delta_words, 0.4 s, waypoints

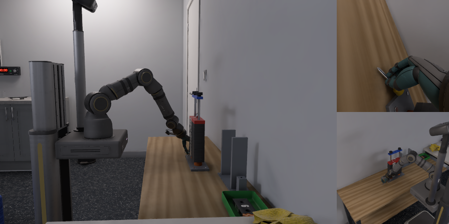R 120 424 1469, 7 99 -12, 85 0 53, 2, tips 13 31 104, 20 46 105, 5 46 105. Base. Camera 438, 0 13 99, 100 0 0

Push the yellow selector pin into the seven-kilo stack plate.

R up 6 tipaway 0 close 2t502512496i498494498m500494497 B500500500
